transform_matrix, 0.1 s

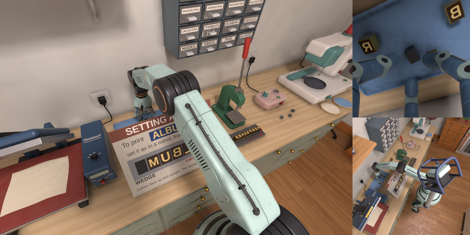R 665 71 920, 1 0 -100, 78 62 1, 32, tips 0 -24 147, 21 12 146, -21 12 147. Base. Head -25 47. Camera 41 177 1569, 61 -29 -74, -42 -91 0
matrix: -0.624 0.782 0.007 0.665 0.782 0.624 -0.001 0.071 -0.005 0.005 -1.000 0.920; gripper: 0.032; thumb: 0.000 -0.024 0.147; index: 0.021 0.012 0.146; middle: -0.021 0.012 0.147
base: 0.000 0.000 0.000
head: -0.438 0.829

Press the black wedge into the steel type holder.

matrix: -0.631 0.776 0.007 0.666 0.776 0.631 -0.001 0.073 -0.005 0.005 -1.000 0.913; middle: -0.020 0.012 0.147
